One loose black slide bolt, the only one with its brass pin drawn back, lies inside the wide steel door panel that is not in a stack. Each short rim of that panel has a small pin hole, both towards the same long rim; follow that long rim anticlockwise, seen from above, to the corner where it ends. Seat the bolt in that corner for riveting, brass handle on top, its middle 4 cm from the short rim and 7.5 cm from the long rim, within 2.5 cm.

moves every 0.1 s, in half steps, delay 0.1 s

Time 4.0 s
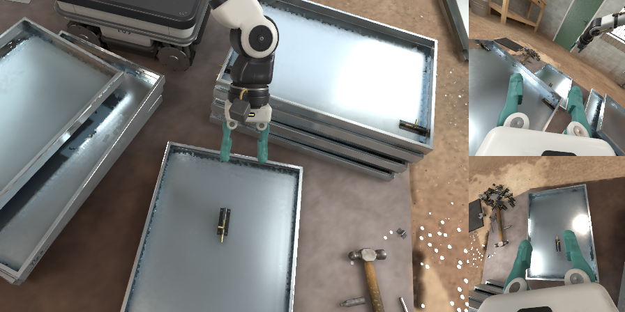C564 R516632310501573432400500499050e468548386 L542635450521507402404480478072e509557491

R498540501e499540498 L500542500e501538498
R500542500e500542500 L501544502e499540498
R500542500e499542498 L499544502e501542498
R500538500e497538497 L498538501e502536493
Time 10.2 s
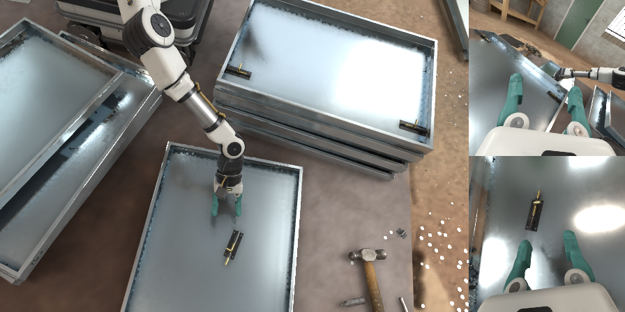C564 R516722310501573432400500499050e467638385 L542649450521507402404480478072e494577488

hold
hold
R471500494501504504490
R442498488501506510500
R408496479500510515500
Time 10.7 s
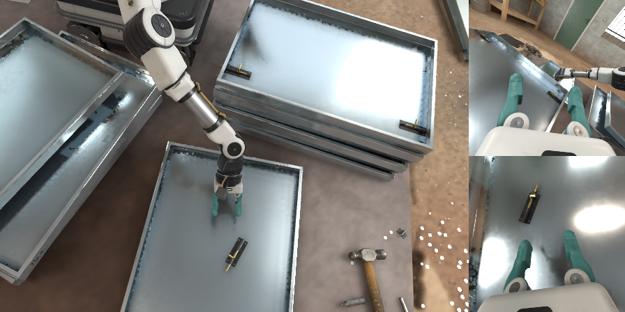C564 R515722310500573432400500500050e466638385 L542648450521507402404480478072e494577488

R391498478501510518500
R379496473503512518500
R376496474504512520500
R376496474504514520500
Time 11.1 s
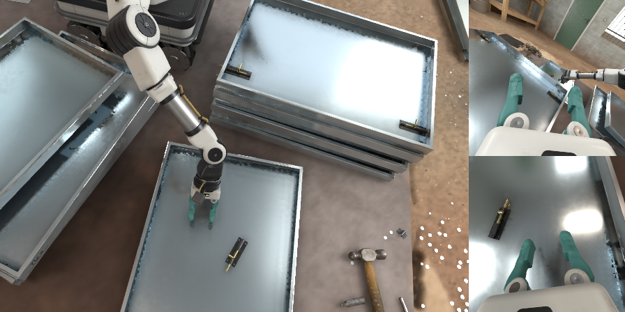C564 R496721306488573433401489506040e458635383 L542648450521507402404480478072e494577488

R376496474504514520500
R379504473503512516500
R388514473501508512500
R419532480502504508500
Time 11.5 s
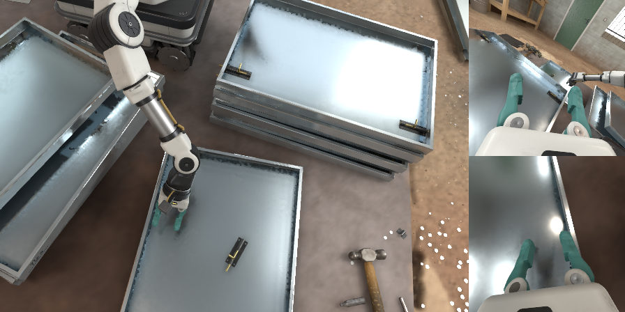C564 R473721300474572436404477514040e450634382 L542648450521507402404480478072e494577488

R452542485
R481536491
R494522495
hold
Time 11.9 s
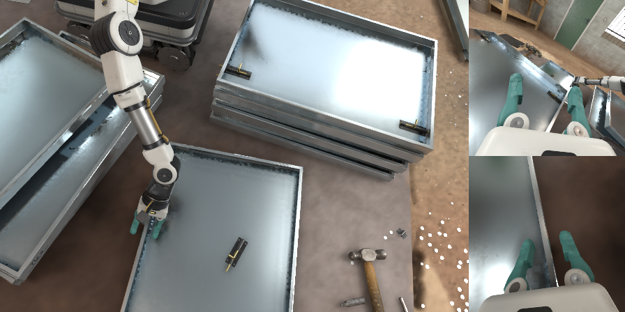C564 R461727297470572437405474515040e450641384 L542649450521507402404481478072e494577488

R502504499
hold
hold
hold
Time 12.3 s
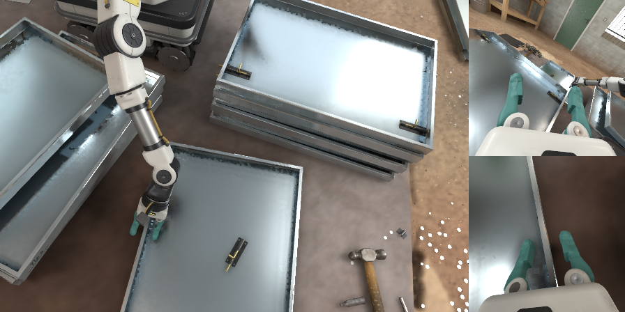C564 R461728296470572437405474515040e451642384 L542649450521507402404481478072e494577488

hold
hold
R502502501
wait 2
R502500499
hold
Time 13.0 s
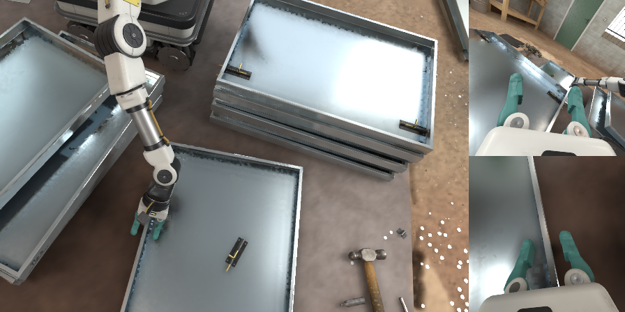C564 R461728296470572437405474515040e451642384 L542649450521507402404481478072e494577488

hold
R500500500500500500460
hold
hold
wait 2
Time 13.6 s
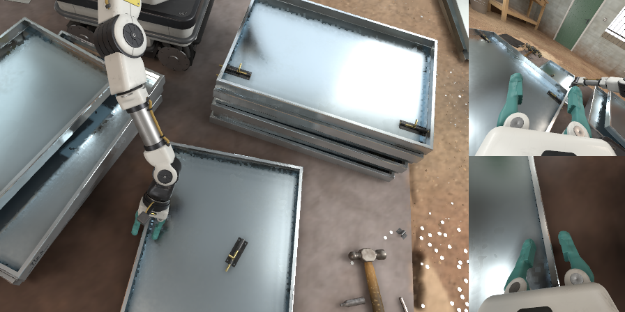C564 R462728296470572437405474515028e451642384 L542649450521507402404481478072e494577488

hold
R501496498
hold
hold
hold
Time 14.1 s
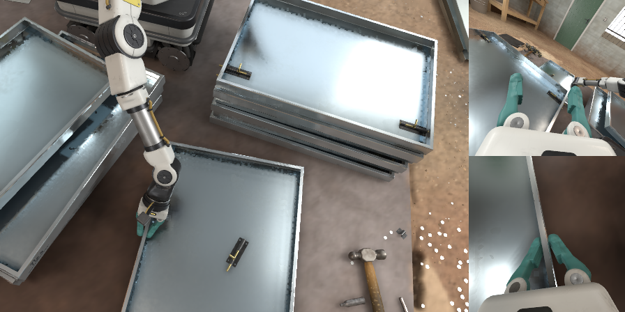C564 R461729297470572437405473515005e451643385 L542649450521507402404481478072e494577488

R501496504498502499500
R498496509
R495496512
R495496512499502498500
R497496509
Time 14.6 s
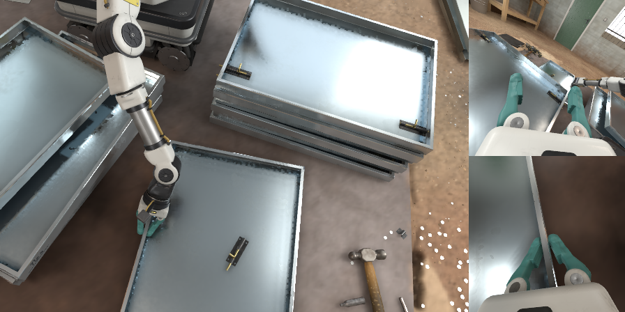C564 R461729298469572437405473516005e450641384 L542649450521507402404480478072e494577488

hold
R499498502
hold
hold
hold
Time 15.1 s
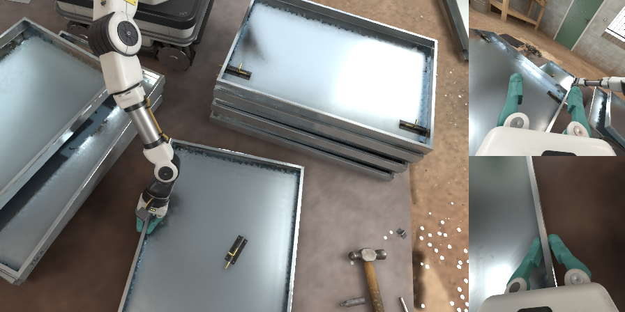C564 R461729299469572438405474517005e449640384 L542649450521507402404481478072e494577488

R497498511500502500500
R490498524500504500500
R484498538499506498500
R479496548498508499500
R477496557499508498500
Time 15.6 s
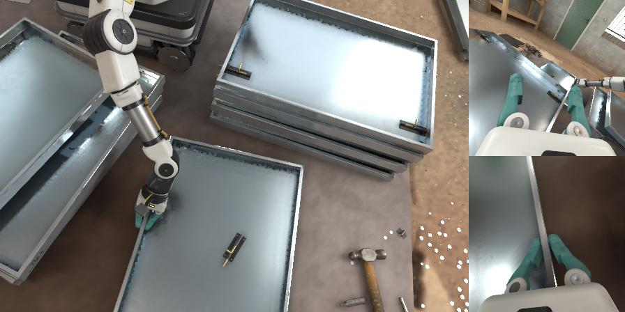C564 R459729303467572438405473519005e446638383 L542649450521507402404480478072e494577488

R474498562500510500500
R472498562500510500500
R472500562500510500500
R474500560500508500500e465482502
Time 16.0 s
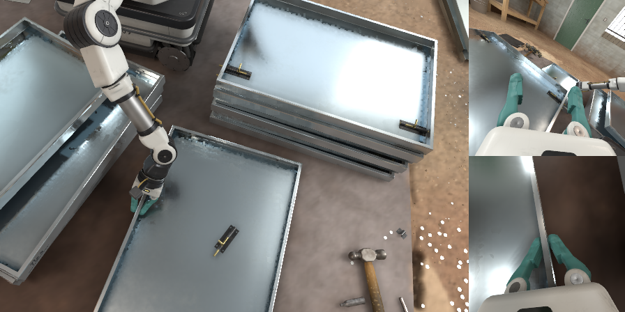C564 R454729314464572440407474525005e439632382 L542649450521507402404481478072e494577488

R477500555500508500500e464484506
R480500545500506500500
R485500534500506500500
R491502526
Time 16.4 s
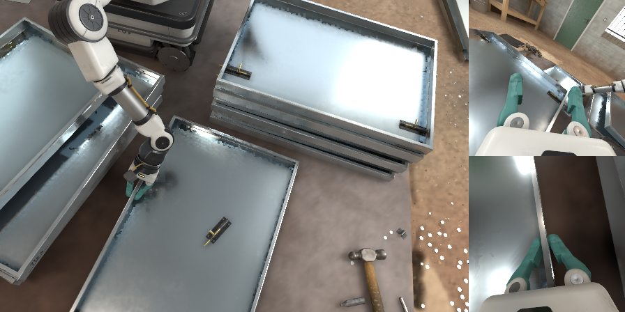C564 R450729324461572442408474530005e433629383 L542648450521507402404481478072e494577488

R494500516
hold
hold
hold
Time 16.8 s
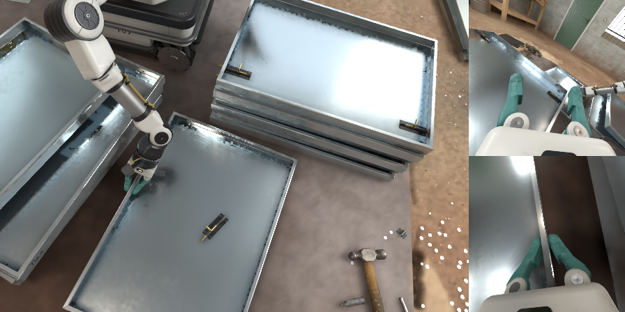C564 R448729328460572443409474532005e432629383 L542649450521507402404481478072e494577488

R501498502500500500532
hold
hold
hold
hold
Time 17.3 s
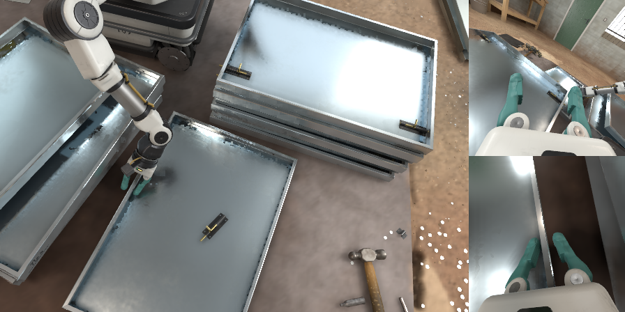C564 R448729328459572443409474532032e431628383 L542649450521507402404481478072e494577488

hold
R502498499
R506476498
R513454494500498500500
R527446486497486497500
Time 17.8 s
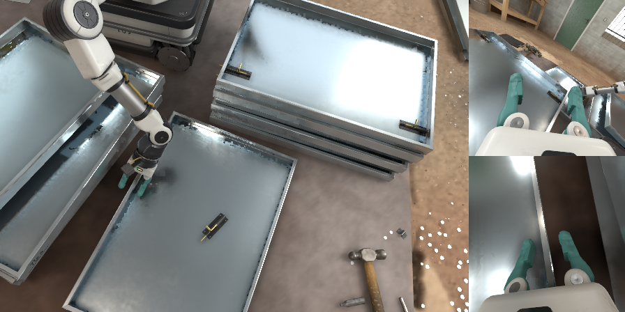C564 R449728328460572443409474532038e431627383 L542649450521507402404481478072e494577488

R541458477494472495500
R554476470493464492500
R561490465493460492500
R564498462493460492500
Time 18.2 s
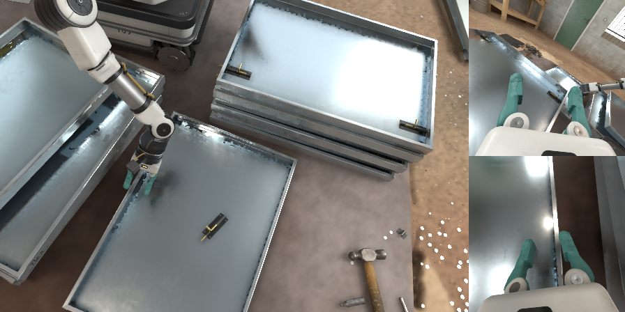C564 R456719324470571437405477519038e431620382 L542649450521507402404481478072e494577488

R566500462495460491500
R566500464495460489500
R566498464495460489500
R566500464497458488500
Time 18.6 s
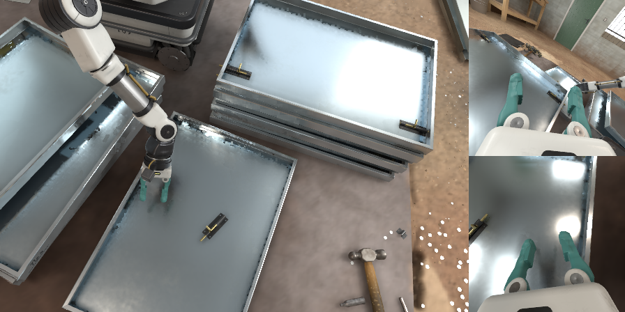C564 R468719317492570429402483495038e433621382 L542649450521507402404481478072e494577488

R566500464497458488500
R567500466499460488500
R568500468499460488500
R568502468499460490500
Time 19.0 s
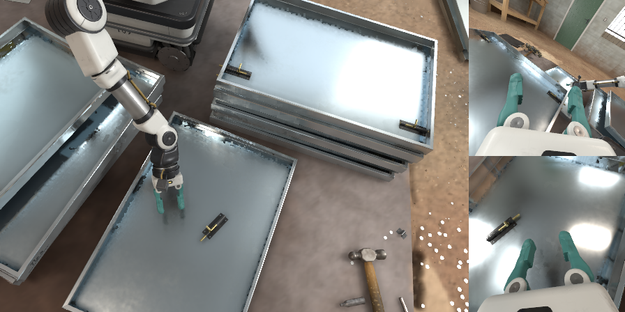C564 R479719312512569429405489472038e435624382 L542649450521507402404481478072e494577488

R568506470499458490500
R569508473500460487500
R565512479500462487500
R556512486502468491500
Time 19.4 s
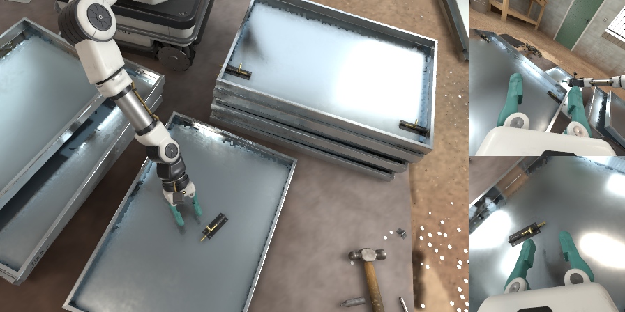C564 R494719305537567436416496446038e438631382 L542649450521507402404481478072e494577488

R545514489500476494500
R531510493
R518508497499496498500
hold
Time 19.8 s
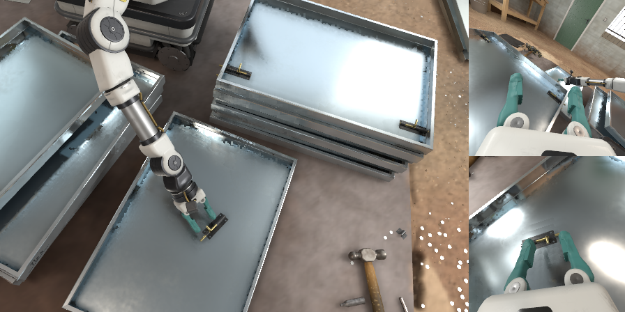C564 R503722303550566444426500433038e444639383 L542649450521507402404481478072e494577488

hold
hold
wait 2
R505514494500498500500
R507526490499496498500
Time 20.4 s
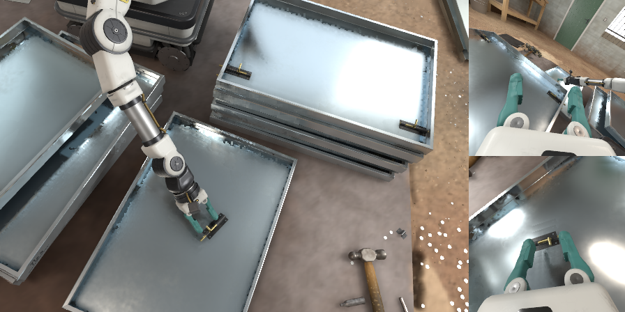C564 R504722303550566444426500433038e444639383 L542649450521507402404481478072e494577488

R511534488499494498500
R506528492
R505522494
R501514498
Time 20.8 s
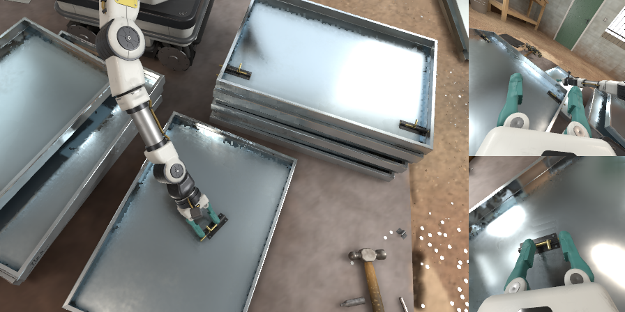C564 R505727301553565446428500431038e451647386 L542649450521507402404481478072e494577488

R501508498
hold
hold
hold
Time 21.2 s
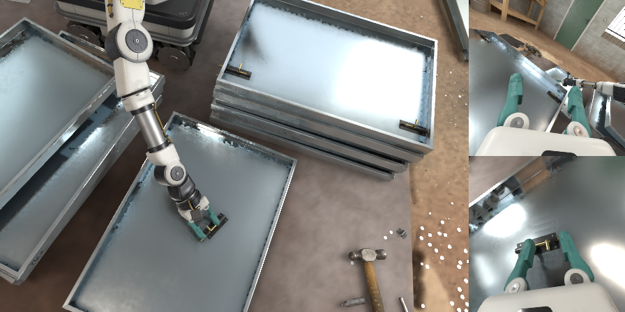C564 R505729301553565445428500431038e454650388 L542649450521507402404481478072e494577488

R500500500500500500462
hold
hold
hold
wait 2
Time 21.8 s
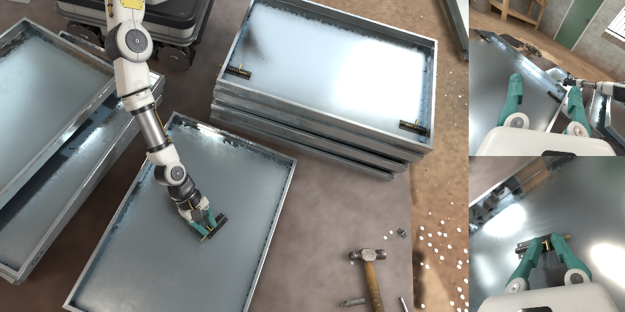C564 R505729301553565445428500431004e454650388 L542649450521507402404481478072e494577488

hold
hold
R515482510
R531464526500498500500
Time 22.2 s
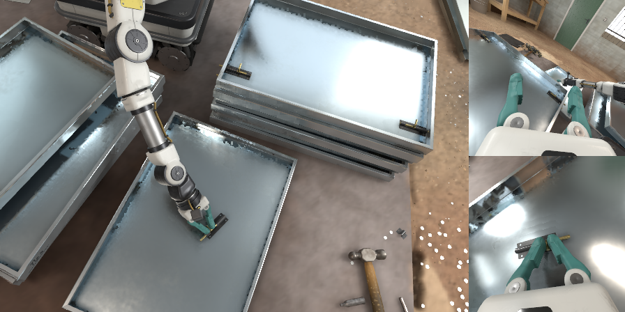C564 R506729301553565445428500431003e454650388 L542649450521507402404480478072e494577488

R553460553500490500500
R570470575500478500500
R586484587500470500500
R592492592500466500500
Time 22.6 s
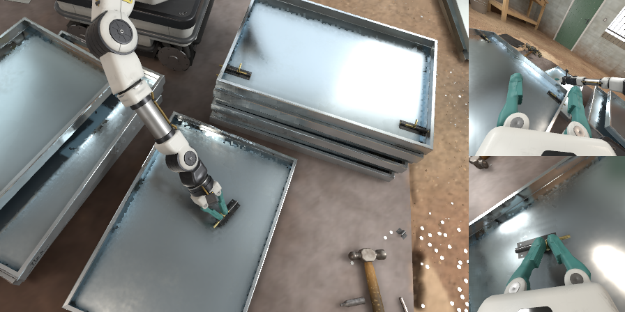C564 R514723309555565448432500427003e447640384 L542649450521507402404480478072e494577488

R595500595502466499500
R595500595500466500500
R592502592500466500500
R586506587500468500500
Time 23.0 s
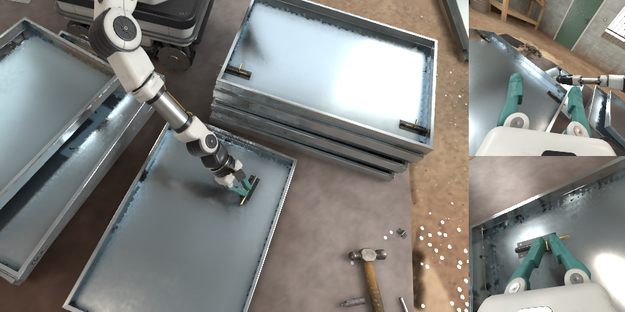C564 R533722329566566463451500413003e450638383 L542649450521507402404480478072e494577488

R571514573502478499500
R556518555
R532514532499496498500
R515510516
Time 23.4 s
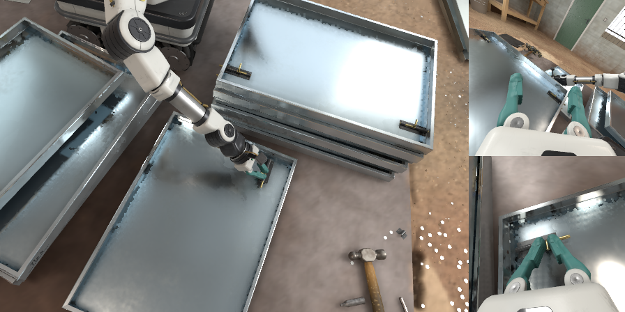C564 R546724342570566472463500407003e456639384 L542649450521507402404480478072e494577488

hold
hold
hold
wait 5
R500506508499504496500
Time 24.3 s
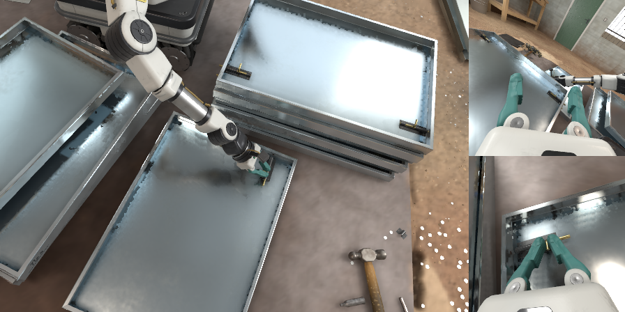C564 R547725344570565472463500407003e457641384 L542649450521507402404480478072e494577488

R503510516498506492500
R504516522497506490500
R505514517497504490500
R504514513
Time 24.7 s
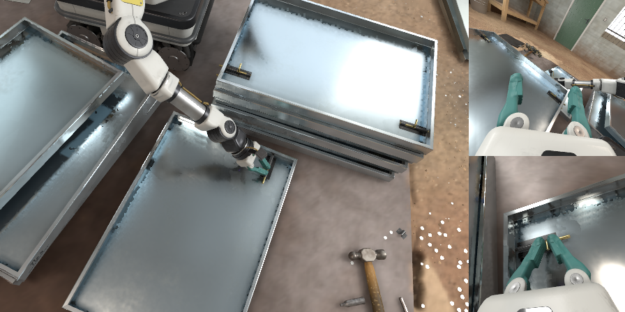C564 R547727346572563470461501408003e455645386 L542649450521507402404480478072e494577488

R502510508
R501506504
hold
R500502500
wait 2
R500502500500500500532
hold
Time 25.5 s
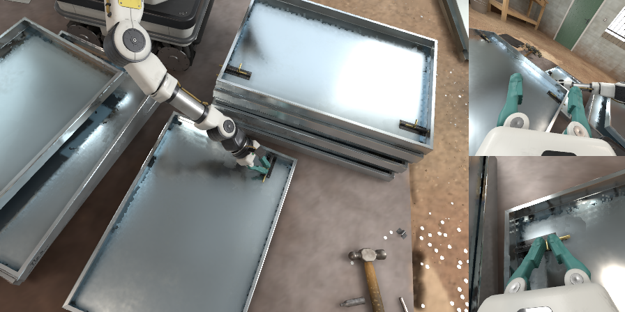C564 R548729348573561469460501408003e453649388 L542649450521507402404480478072e494577488

hold
hold
hold
hold
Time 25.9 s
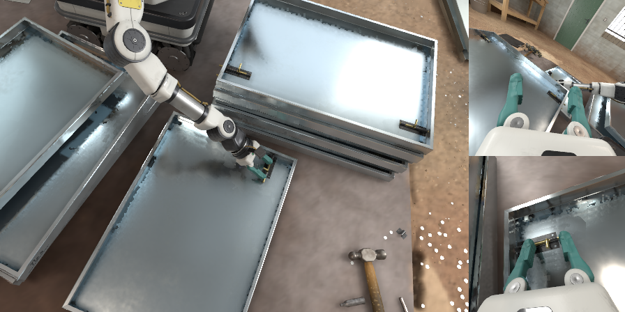C564 R548729348573561469460501408038e453649388 L542649450521507402404480478072e494577488

R494486500
R484462501
R460444497
R429438494
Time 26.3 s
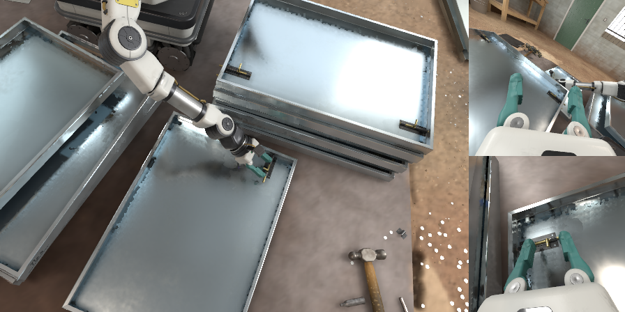C564 R546725348573561469460501408038e451647386 L542649450521507402404480478072e494577488

R411452489500506500500e419442486
R409474483499518502500e430456496
R415494481497530505500
R421502479496538507500
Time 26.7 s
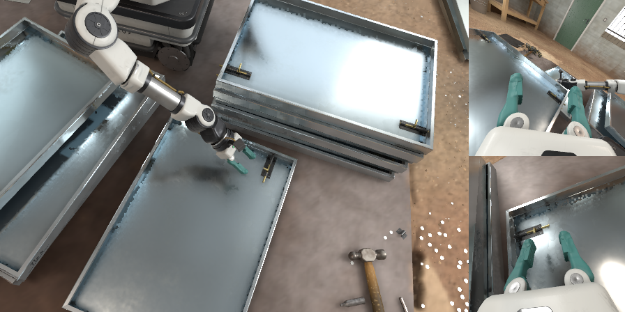C564 R532717346571561465456500410038e438636383 L542649450521507402404481478072e494577488

R425504480497540509500
R426504482497542509500
R426504482498542509500
R427504484498544509500
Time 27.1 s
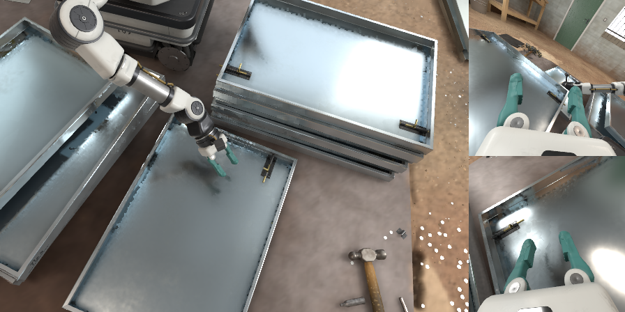C564 R516717342555563445432495426038e431633384 L542649450521507402404481478072e494577488

R426504482499544511500
R427504484501544510500
R426504482501544510500
R425504485501544510500
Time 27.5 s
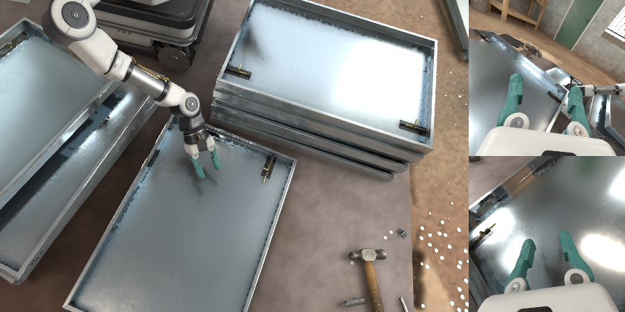C564 R502717338534566433415491448038e428632385 L542649450521507402404481478072e494577488

R427502484501542510500
R427502484503542510500
R425502485503544510500
R425504485503544510500
